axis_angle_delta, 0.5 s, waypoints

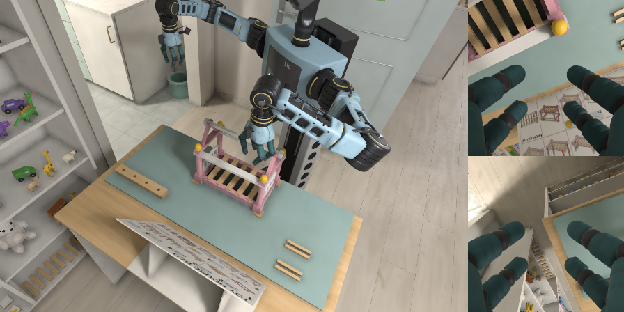R 422 -353 320, 0 0 -100, -15 99 0, 35, tips 19 -25 131, 19 26 131, -19 25 131, -19 -25 131. L 413 283 339, 0 -2 -100, -7 100 -2, 34, tips 19 25 131, 19 -25 131, -19 -25 131, -19 25 131. Base. Camera 783 736 961, -37 -56 -74, -87 50 5

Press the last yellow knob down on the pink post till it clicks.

right position: 0.0 0.0 0.0; rotation: -0.98 0.19 -0.04 0.1; index: 0.0 0.0 0.0; middle: 0.0 0.0 0.1; ring: 0.0 -0.1 -0.1
left position: 1.0 7.2 -1.9; rotation: 0.07 0.01 -1.00 12.7; gripper: 3.4; thumb: 0.0 0.0 0.0; index: 0.0 0.0 0.0; middle: 0.0 0.0 0.0; ring: 0.0 0.0 0.0
base: 0.0 0.0 0.0
